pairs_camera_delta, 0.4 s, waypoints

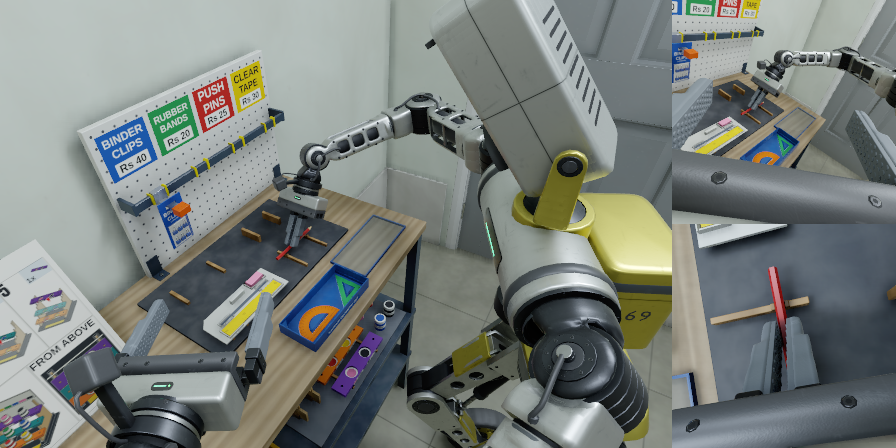R -106 40 1022, -27 95 16, -83 -32 46, 6. L -133 92 449, 6 -58 81, 99 -9 -14, 110. Base. Camera 712, -5 -77 -63

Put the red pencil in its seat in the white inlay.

R: position x=-21 y=+1 z=-59 rotation rx=+0.0 ry=+0.0 rz=+0.1 grip=-3 | L: position x=+0 y=+0 z=+0 | base forward=+0 left=+0 turn_left=+0.0
